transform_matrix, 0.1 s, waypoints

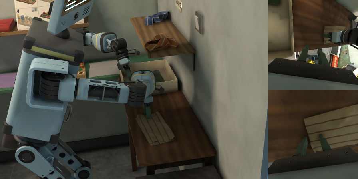R 462 48 17, 1 -4 -100, 13 -99 4, 41. L 411 227 139, 21 -48 -85, -17 -87 46, 31. Base. Camera 252 -1578 994, 8 89 -45, 99 -13 -8
right matrix: 0.992 0.128 0.013 0.462 0.129 -0.991 -0.035 0.048 0.009 0.037 -0.999 0.017; gripper: 0.041
left matrix: 0.962 -0.170 0.214 0.411 -0.046 -0.873 -0.485 0.227 0.270 0.456 -0.848 0.139; gripper: 0.031
base: 0.000 0.000 0.000

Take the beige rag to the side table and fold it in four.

right matrix: 0.992 0.128 0.012 0.462 0.129 -0.991 -0.031 0.048 0.008 0.033 -0.999 0.011
left matrix: 0.963 -0.164 0.216 0.411 -0.038 -0.871 -0.490 0.226 0.268 0.464 -0.844 0.138
